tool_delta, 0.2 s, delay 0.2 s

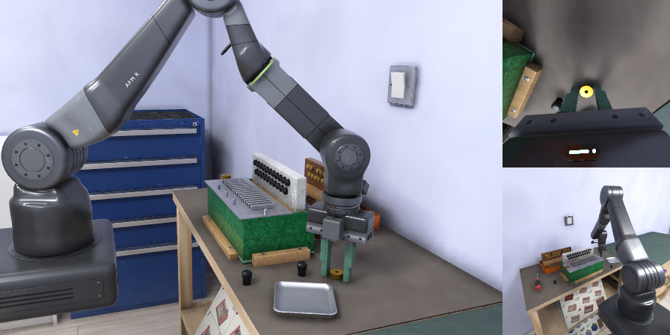R 163 373 752, 0 100 0, 86 0 -52, 31. Base. Camera 387, 0 23 97, 100 -1 0

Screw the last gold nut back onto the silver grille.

R500500494500500500469
